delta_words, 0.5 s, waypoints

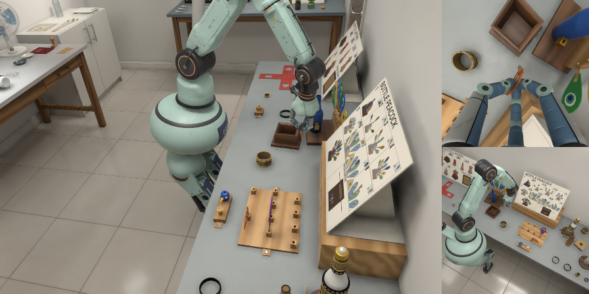R 249 727 1083, 0 98 20, 99 3 -14, 0, tips 0 -9 147, 6 5 146, -5 5 146. Base. Camera 1650, -4 59 81, 100 8 0

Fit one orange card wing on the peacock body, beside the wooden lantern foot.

R right 76 down 1 away 85 ccw 1 open 9t500517490i482488486m518487486
